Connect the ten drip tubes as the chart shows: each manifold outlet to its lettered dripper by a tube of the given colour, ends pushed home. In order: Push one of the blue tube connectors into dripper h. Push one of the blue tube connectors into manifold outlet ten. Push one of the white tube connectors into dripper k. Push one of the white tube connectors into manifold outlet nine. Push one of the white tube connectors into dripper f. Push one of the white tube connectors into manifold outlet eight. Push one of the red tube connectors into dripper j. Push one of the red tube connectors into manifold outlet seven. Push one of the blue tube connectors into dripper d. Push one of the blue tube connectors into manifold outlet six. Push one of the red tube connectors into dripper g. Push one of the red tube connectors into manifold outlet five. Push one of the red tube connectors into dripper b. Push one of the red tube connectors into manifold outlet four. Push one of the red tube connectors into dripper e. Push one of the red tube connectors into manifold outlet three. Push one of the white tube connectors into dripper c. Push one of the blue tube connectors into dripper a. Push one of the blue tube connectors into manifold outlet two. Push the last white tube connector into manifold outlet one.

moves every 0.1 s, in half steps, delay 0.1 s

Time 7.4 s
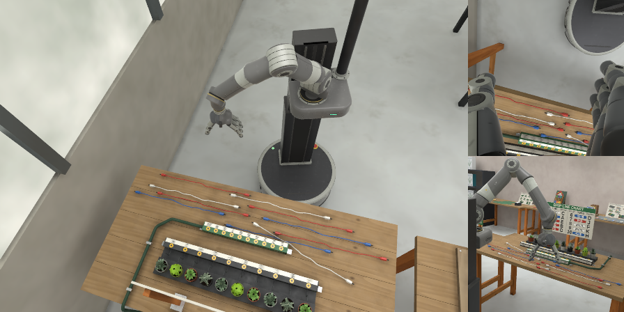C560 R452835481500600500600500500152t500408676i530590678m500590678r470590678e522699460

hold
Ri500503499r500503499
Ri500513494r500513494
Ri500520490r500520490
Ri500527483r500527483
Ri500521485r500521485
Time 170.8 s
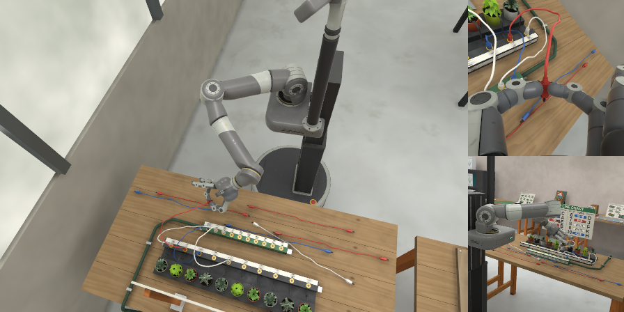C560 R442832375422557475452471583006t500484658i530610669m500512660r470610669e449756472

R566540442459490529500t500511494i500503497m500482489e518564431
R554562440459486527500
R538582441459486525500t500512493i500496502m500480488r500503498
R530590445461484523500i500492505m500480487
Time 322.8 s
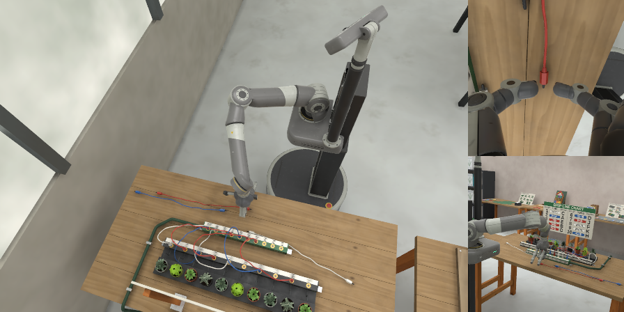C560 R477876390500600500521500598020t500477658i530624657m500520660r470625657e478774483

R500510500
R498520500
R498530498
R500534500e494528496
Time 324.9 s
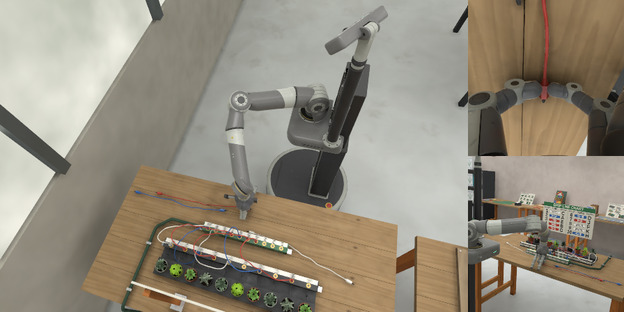C560 R477887390500600500521500598006t500482658i530620661m500512660r470619661e477781481

Rt500504498m500495497r500497503
Rt500505498i500499500m500494497r500497503
Ri500499500m500493497r500496503
Rt500506497m500492496r500499500
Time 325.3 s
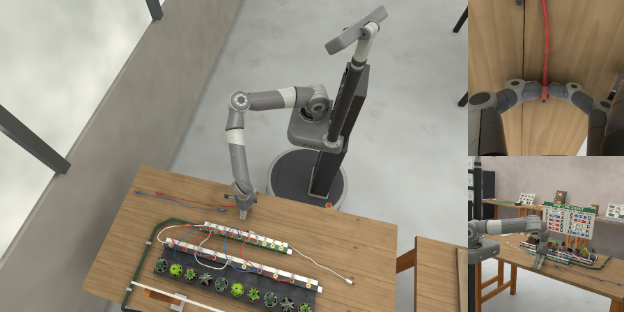C560 R477887390500600500521500598006t500483658i530616665m500512660r470616665e477781481

hold
R500498500i500503498m500491495r500498501
R500490500498496504500t500507497m500490495r500496503
R502474500494490508500t500507496i500502498m500489494
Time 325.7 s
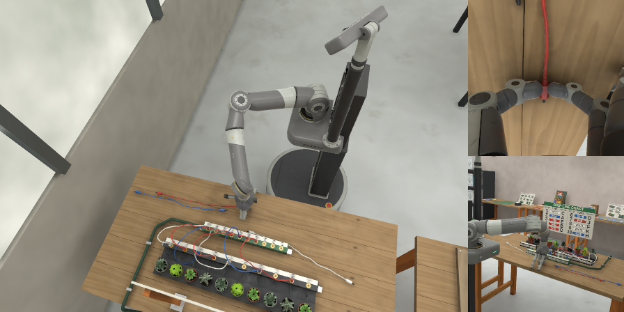C560 R477886390500600500520500598006t500483658i530615665m500512660r470614665e477781481

R504456500490484514500t500508496i500501499m500488494r500497502
R506434496487476522500m500487493r500497502e507456532
R510416490485470529500e513444532
R520414485487468532500t500509495i500502498m500485492r500497502e519436523
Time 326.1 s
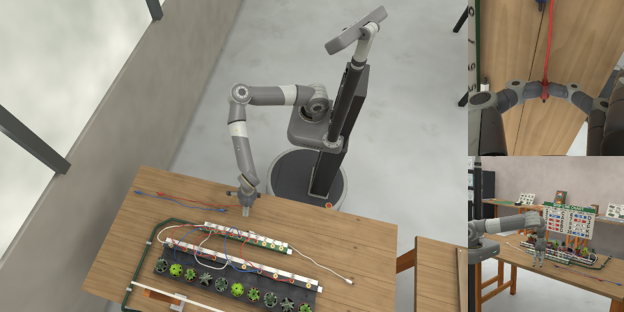C560 R478875389487599491505510599005t500483658i530613667m500512660r470610668e478774486

R531420477487466536500e520442509
R547438466489466538500t500510494i500502499m500484491r500497502e522450487
R563458460489468540500e525458459
R576480451490472544500t500511493i500503498m500483489r500497501e526468431
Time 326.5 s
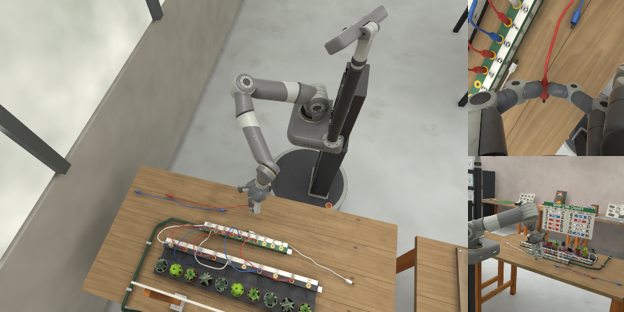C560 R485859382464590475475516596005t500483658i530612668m500512660r470607670e482761488

R580494449488476544500e531478407
R566502446484482547500t500512493i500499500m500482488r500498501e536492389
R548504442482488549500e540508379
R528506435480490549500t500513492i500498501m500480487r500498502e542526378
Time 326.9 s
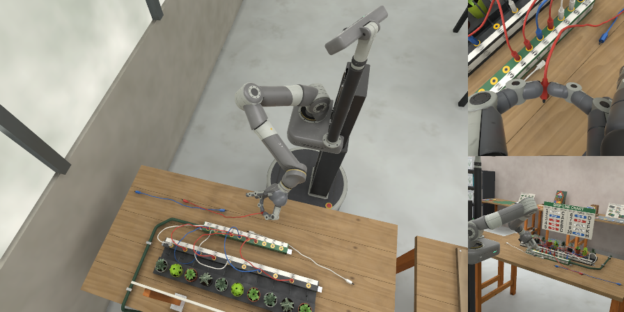C560 R501857369439566457453513587005t500483658i530612667m500512660r470605671e491757462

R508506430480492551500i500494504r500497502e540544385
R493508424480494551500t500514492i500492505m500479486r500497502e538562393
R487510422480494551500
R486514428482496547500t500514491i500495503m500477485r500497501
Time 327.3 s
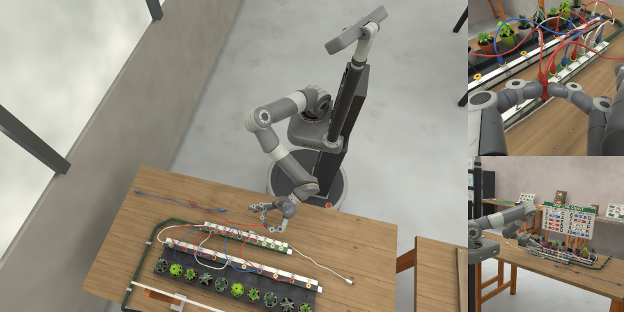C560 R501858352423532445444507582005t500484658i530605671m500512660r470602673e500769439

R486516438483498541500t500515491i500495502m500477484r500497501
R488526454489498532500
R491534470493500522500t500515490i500496502m500475483r500498501
R494538486t500516490i500496502m500475482r500498501
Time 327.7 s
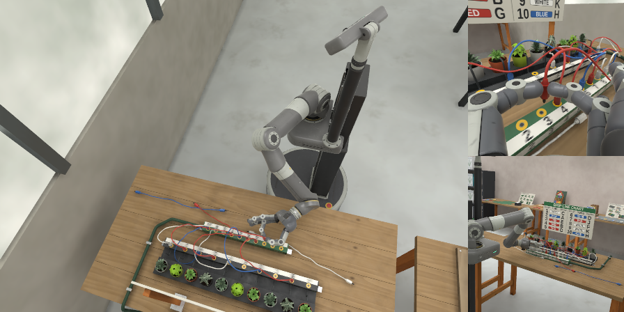C560 R499862341419508442442500581005t500484658i530600674m500512661r470599674e507784427

R496536498498500504500
R498526502i500497502m500474481r500498501
R498518502
hold
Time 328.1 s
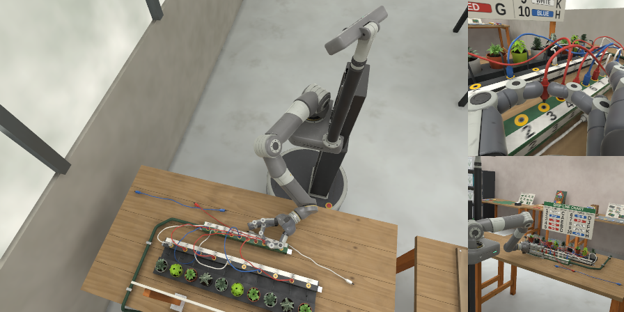C560 R499868340419506442442500581005t500484658i530597676m500512661r470597675e508789425

Ri500498500r500498501
hold
hold
hold
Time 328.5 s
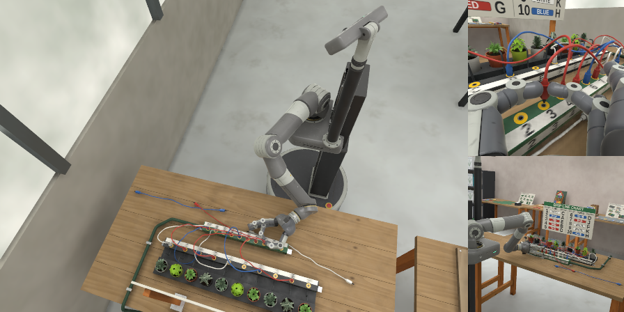C560 R499868340419506442442500581005t500484658i530594676m500512661r470595676e508790425

R500504500
R498506500
R498506500
R500508500
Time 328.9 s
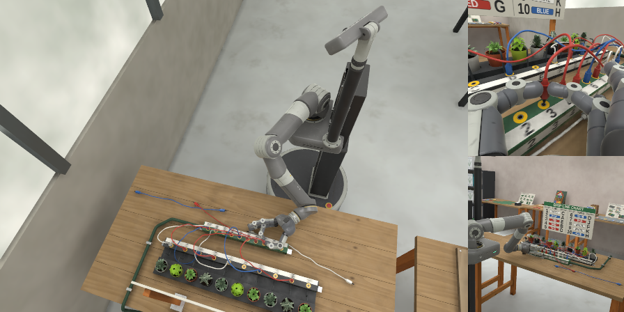C560 R498869340419506442442500581005t500484658i530594676m500512661r470595676e508790425

R502510500
R500510500
R500510500
R500512502
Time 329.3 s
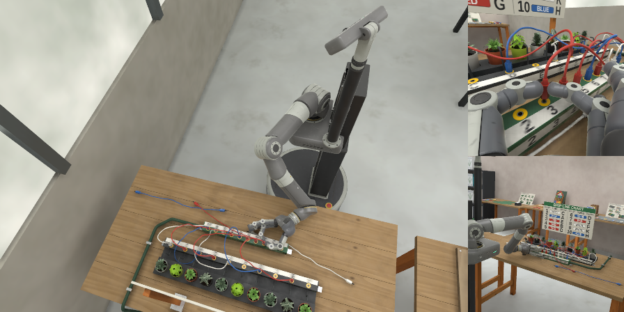C560 R498871340419506442442500581005t500484658i530594676m500512661r470595676e508792424

R500510502
hold
hold
hold
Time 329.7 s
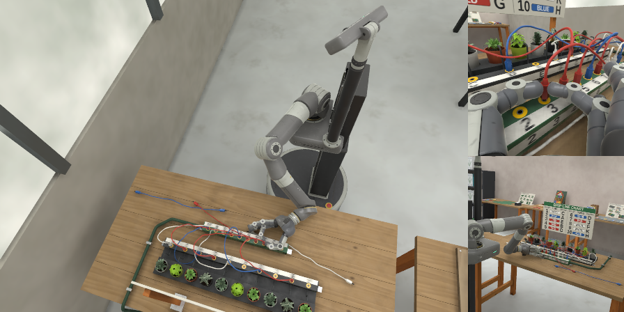C560 R499872340419505442442500581005t500484658i530594676m500512661r470595676e508793424

R500502502t500509495m500486491
R500500502t500499500m500499500
Rt500498500m500501500
Rt500497500m500503500
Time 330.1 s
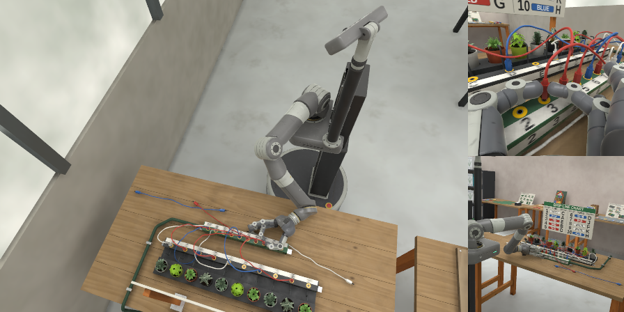C560 R499872340419506442442500581006t500483658i530594676m500512661r470595676e508792424

Rt500496500m500504500
R498500500502502498500t500492500i500509496m500509500r500508496
R498498498506510490500t500494500i500516491r500519490
R498496498511518482500t500497500i500517491r500520488
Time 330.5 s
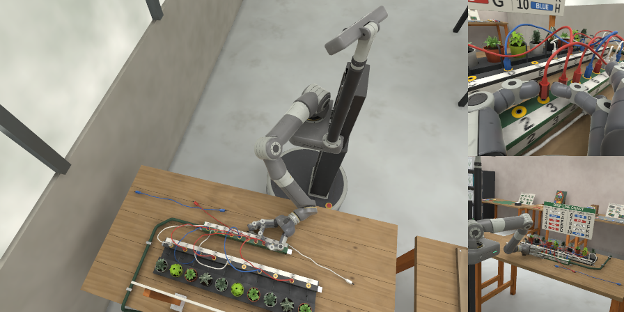C560 R498872340418508443443500582018t500477658i530599674m500519661r470599674e508792424

R500498498517524473500i500516490m500501499r500515489
R498498498519528465500t500501500i500513491r500510492
R498498498517532461500i500510492r500509493
R498500498515532459500i500507494r500507495
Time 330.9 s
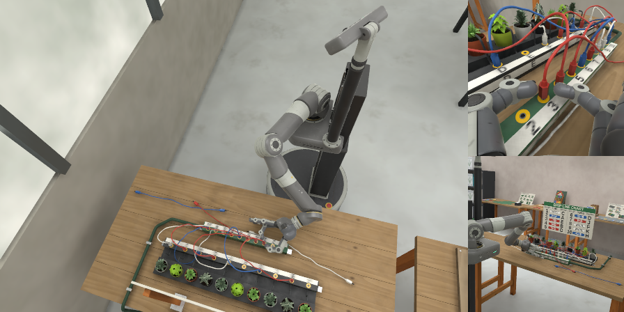C560 R498872340413536465463500593022t500476658i530620661m500521660r470621660e508787425

R498502498513532458500e494494506
R496500498511530460500t500504500m500496500r500501499
R496500500509526464500t500505500i500501499m500495500
R500500500505520472500
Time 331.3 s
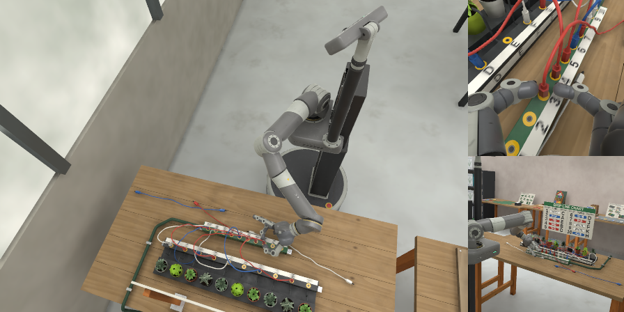C560 R497873340423563488485500599016t500479658i530624657m500518660r470623659e508786426

R500500500501512484500t500499500m500495500e494506504
Rm500495500
Rt500499500m500499500
Rt500506497i500497503m500492495r500500499
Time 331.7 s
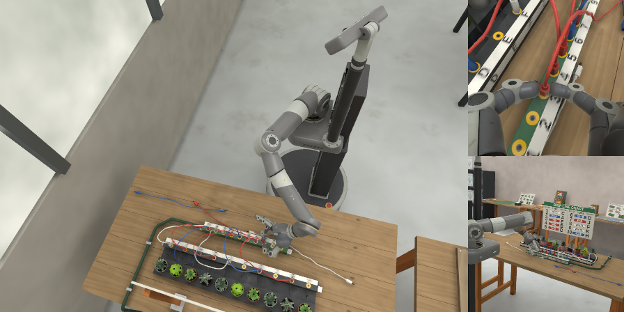C560 R497874340427568493490500600012t500479658i530624657m500514660r470622659e507787426

Rt500513493i500493506m500483489r500497502
Rt500517490i500493506m500477484r500494505
Rt500515492i500492506r500494505
Rt500516492i500492506m500476485r500495504
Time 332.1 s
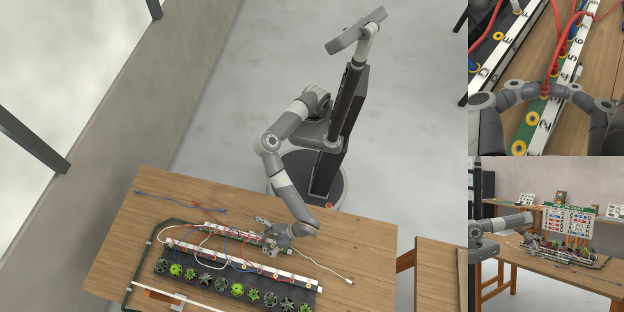C560 R497874340427568493490500600008t500482657i530618662m500513658r470614666e507787426

Ri500492506r500496503
Ri500492505r500496503
Ri500492505
R500496502i500492505r500498501
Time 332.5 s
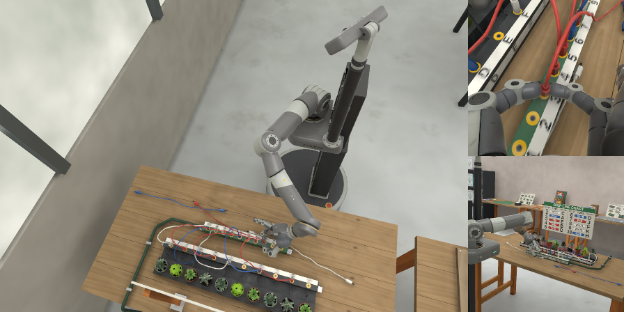C560 R497874340427568493490500600007t500482657i530607670m500513659r470609669e507787426

R500490502i500492505
R500472502500498500500
R500452502500496500500r500497502
R500432502500494500500i500499500r500495503e489462520
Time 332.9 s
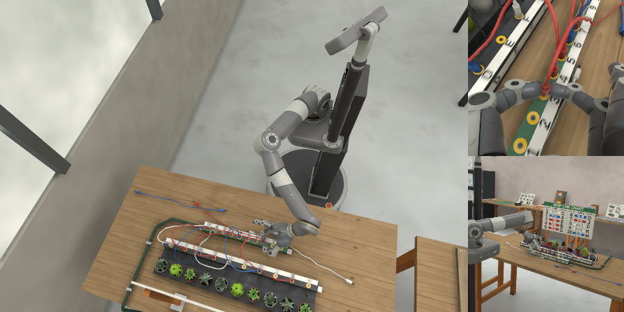C560 R497869340427568492489500599007t500482657i530600675m500513659r470608670e507785427

R502414500500490500500e487450528
R500396502500488500500e487440534
R500382502500486500500i500497501e487438538
R500380502502486500500e489440540
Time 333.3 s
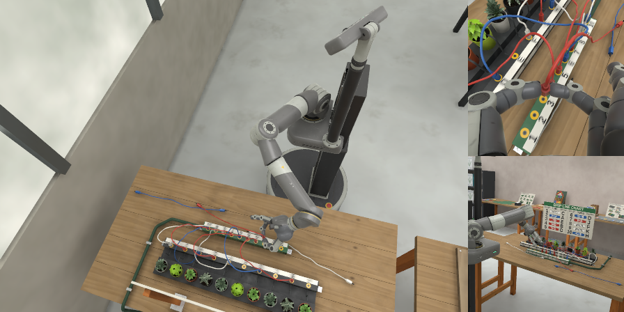C560 R497849341428568485481501598007t500482657i530599675m500513659r470603673e504774433

R498384500500486500500i500496501r500498501e493442540
R492392492500486500500e495452536
R483404483500486502500e495470526
R467428467500486502500e492496512
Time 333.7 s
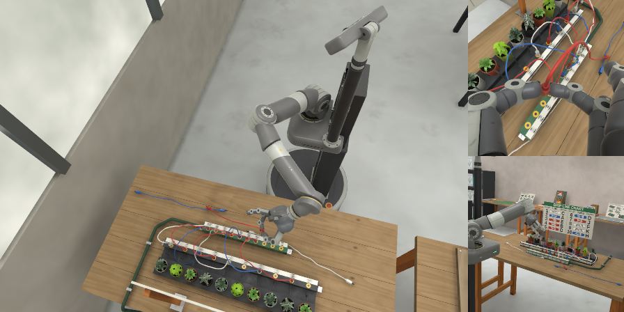C560 R496824339430568477469500595007t500482657i530594676m500513659r470602674e502761442

R450452450500486502500e490518500
R434476432498486502500e490540486
R427494422498486502500e493552476
R429516426498486502500e495556474
